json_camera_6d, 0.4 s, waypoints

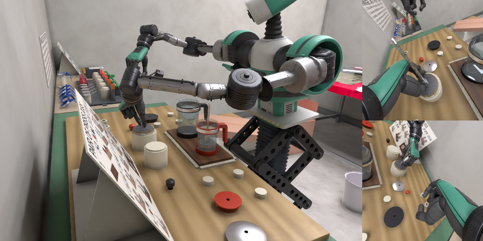R -180 -184 1143, -1 93 36, -45 32 -84, 11, tips 18 28 107, 17 66 108, 7 43 74, -10 40 66, -21 39 59. L -140 6 952, 25 83 49, 50 32 -80, 8, tips 16 -35 124, 23 -58 125, 7 -58 125, -10 -43 56, -22 -42 51. Base. Camera 466, 1 -93 -36
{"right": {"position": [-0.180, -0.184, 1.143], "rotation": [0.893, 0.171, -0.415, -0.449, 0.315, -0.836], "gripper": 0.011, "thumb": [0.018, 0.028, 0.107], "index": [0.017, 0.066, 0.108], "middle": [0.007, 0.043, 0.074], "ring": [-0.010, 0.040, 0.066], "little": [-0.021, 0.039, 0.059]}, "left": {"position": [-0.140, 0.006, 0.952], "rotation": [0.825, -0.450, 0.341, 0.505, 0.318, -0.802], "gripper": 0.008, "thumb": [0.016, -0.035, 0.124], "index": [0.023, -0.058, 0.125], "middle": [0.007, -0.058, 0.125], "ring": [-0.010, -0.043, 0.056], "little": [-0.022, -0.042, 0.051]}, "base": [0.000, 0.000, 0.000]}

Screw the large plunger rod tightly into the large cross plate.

{"right": {"position": [-0.180, -0.184, 1.142], "rotation": [0.894, 0.170, -0.415, -0.449, 0.316, -0.836], "gripper": 0.012, "thumb": [0.017, 0.028, 0.106], "index": [0.018, 0.066, 0.107], "middle": [0.007, 0.043, 0.074], "ring": [-0.010, 0.040, 0.066], "little": [-0.021, 0.039, 0.059]}, "left": {"position": [-0.140, 0.009, 0.953], "rotation": [0.845, -0.437, 0.307, 0.467, 0.325, -0.822], "gripper": 0.000, "thumb": [0.016, -0.050, 0.119], "index": [0.021, -0.047, 0.121], "middle": [0.007, -0.054, 0.124], "ring": [-0.010, -0.042, 0.056], "little": [-0.022, -0.042, 0.051]}, "base": [0.000, 0.000, 0.000]}
